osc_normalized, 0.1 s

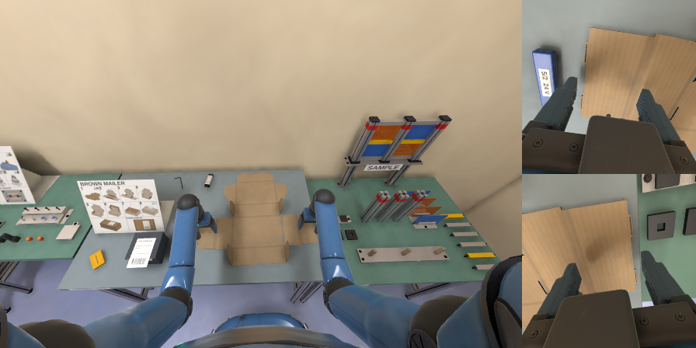R 503 -247 35, 0 6 -100, 0 -100 -6, 80. L 504 228 35, 0 -6 -100, 0 -100 6, 80. Base. Camera 109 -4 869, 65 -3 -76, -5 -100 0

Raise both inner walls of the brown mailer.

[-0.001, 0.006, -0.033, 0.000, 0.000, 0.000, -0.71, -0.002, -0.003, -0.033, 0.000, 0.000, 0.000, -0.70, 0.000, 0.000, 0.000]
